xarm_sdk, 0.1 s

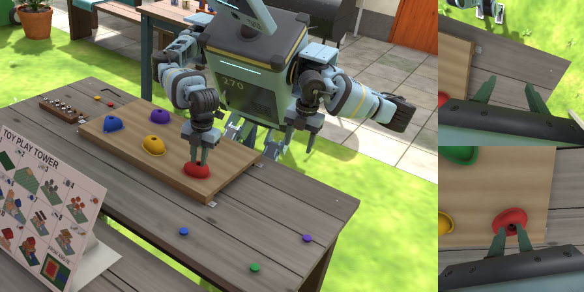R 567 88 890, 0 0 -100, -9 100 0, 24. L 380 336 955, 0 0 -100, 0 100 0, 62. Base. Camera 1549 665 1684, -75 -39 -54, -51 85 9
right.set_servo_cartesian([567.5, 87.5, 889.9, -179.9, 0.2, -174.8])
right.set_gripper_position(183)
left.set_servo_cartesian([380.0, 335.9, 955.2, 179.9, -0.2, -179.8])
left.set_gripper_position(477)
base.move(0.0, 0.0, 0.0)

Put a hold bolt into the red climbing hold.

right.set_servo_cartesian([566.6, 57.0, 906.9, -179.9, 0.2, -175.3])
right.set_gripper_position(228)
left.set_servo_cartesian([380.1, 336.0, 955.2, 179.9, -0.2, -179.8])
